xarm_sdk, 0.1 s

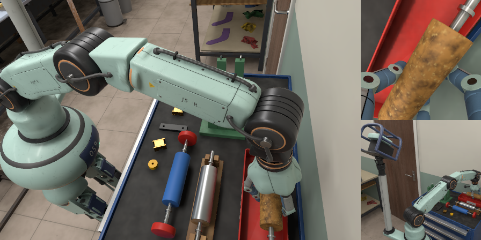R 667 -272 1032, 14 -2 -99, 98 -15 14, 38, tips 0 -28 151, 21 17 150, -21 17 150. Base. Camera 542 -523 1572, -13 67 -74, 99 6 -12
arm.set_servo_cartesian([666.7, -271.5, 1032.3, 172.0, 0.0, 81.2])
arm.set_gripper_position(230)
arm.move_thumb(0.0, -27.9, 151.3)
arm.move_index(20.5, 17.1, 150.4)
arm.move_middle(-20.9, 17.3, 150.3)
base.move(0.0, 0.0, 0.0)

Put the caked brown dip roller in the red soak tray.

arm.set_servo_cartesian([666.0, -271.2, 1030.3, 172.0, 0.0, 80.9])
arm.set_gripper_position(140)
arm.move_thumb(0.0, -3.1, 142.1)
arm.move_index(19.4, 3.7, 148.3)
arm.move_middle(-19.8, 4.0, 148.2)
base.move(-0.1, -0.1, 0.0)
